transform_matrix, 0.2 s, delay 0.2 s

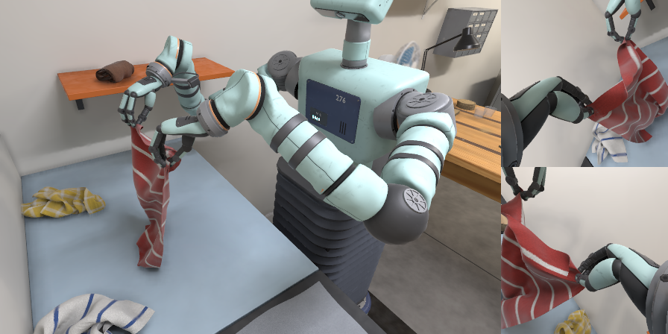R 574 -175 1114, 34 11 -93, 88 30 36, 0, tips 14 35 102, 18 48 104, 4 49 104. L 574 28 1114, 28 -18 -94, -78 53 -33, 0, tips 13 -35 103, 18 -47 105, 3 -45 104. Base. Camera 729 511 1414, -49 -69 -53, -82 56 3
right matrix: -0.325 0.882 0.342 0.574 0.946 0.304 0.114 -0.175 -0.003 0.360 -0.933 1.114; gripper: 0.000; thumb: 0.014 0.035 0.102; index: 0.018 0.048 0.104; middle: 0.004 0.049 0.104
left matrix: -0.556 -0.783 0.277 0.574 -0.831 0.526 -0.182 0.028 -0.003 -0.332 -0.943 1.114; gripper: 0.000; thumb: 0.013 -0.035 0.103; index: 0.018 -0.047 0.105; middle: 0.003 -0.045 0.104
base: 0.000 0.000 0.000

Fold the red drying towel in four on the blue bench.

right matrix: -0.341 0.871 0.353 0.598 0.940 0.316 0.127 -0.153 -0.001 0.375 -0.927 1.163; thumb: 0.014 0.038 0.101; index: 0.018 0.045 0.103; middle: 0.004 0.048 0.104
left matrix: -0.557 -0.772 0.306 0.598 -0.830 0.519 -0.203 0.052 -0.002 -0.368 -0.930 1.163; thumb: 0.014 -0.042 0.100; index: 0.017 -0.040 0.102; middle: 0.003 -0.044 0.104
